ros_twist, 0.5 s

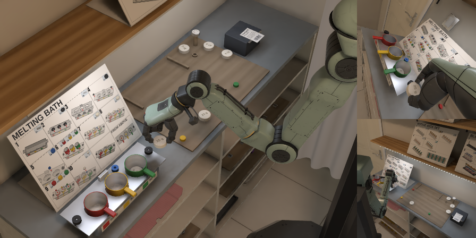R 590 -59 125, -1 0 -100, 100 0 -1, 24, tips 20 26 149, 20 84 150, 8 53 80, -14 50 71. Base. Camera 479 1081 1422, 3 -69 -72, -100 -4 0

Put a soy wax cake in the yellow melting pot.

twist: {linear: {x: 0.150, y: 0.173, z: -0.002}, angular: {x: 0.00, y: 0.00, z: 0.00}}
gripper: {position: 0.009}
thumb: {thumb_x: 0.000, thumb_y: 0.000, thumb_z: 0.000}
index: {index_x: 0.000, index_y: 0.000, index_z: 0.000}
middle: {middle_x: 0.000, middle_y: 0.000, middle_z: 0.000}
ring: {ring_x: 0.000, ring_y: 0.000, ring_z: 0.000}
cmd_vel: {linear: {x: 0.000, y: 0.000}, angular: {z: 0.000}}
